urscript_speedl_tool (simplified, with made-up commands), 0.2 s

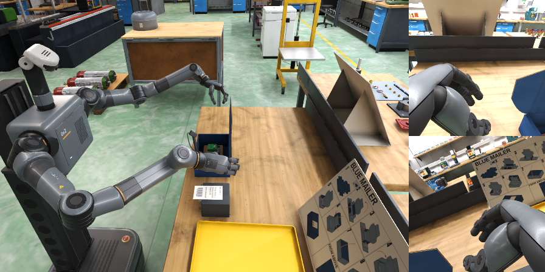R 74 651 852, 45 54 71, 85 0 -53, 34, tips 17 22 123, 26 72 125, 6 72 125, -15 72 121. L 60 645 1386, 12 77 -63, -99 9 -9, 34, tips 17 -22 124, 26 -72 125, 6 -72 125, -15 -73 121. Base. Camera 843, -2 53 85, 100 4 0

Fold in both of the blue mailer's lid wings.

right: speedl(in_tool([0.000, 0.000, 0.000, 0.00, 0.00, 0.00]), a=5)
right: rq_move(165)
right: set_thumb([0.000, 0.000, 0.000])
right: set_index([0.000, 0.000, 0.000])
right: set_middle([0.000, 0.000, 0.000])
right: set_ring([0.000, 0.000, 0.000])
left: speedl(in_tool([0.040, -0.074, 0.045, 0.30, 0.29, -0.52]), a=5)
left: rq_move(163)
left: set_thumb([0.000, 0.000, 0.000])
left: set_index([0.000, 0.000, 0.000])
left: set_middle([0.000, 0.000, 0.000])
left: set_ring([0.000, 0.000, 0.000])
set_base([0.000, 0.000, 0.00])
